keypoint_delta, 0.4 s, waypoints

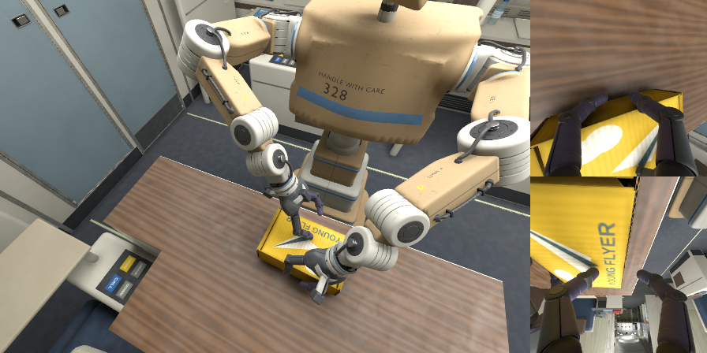R 108 592 257, 50 83 -24, 46 -2 89, 56, tips 0 -38 146, 0 35 146. L 53 630 129, -48 88 -2, -76 -41 51, 32, tips 0 24 146, 0 -24 147. Base. Camera 683, -3 82 57, 100 4 0

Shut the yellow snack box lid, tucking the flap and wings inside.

R494507489516506528511487519t500503499i500500500 L500500500497498502504501497t500500500i500500500 B500500500
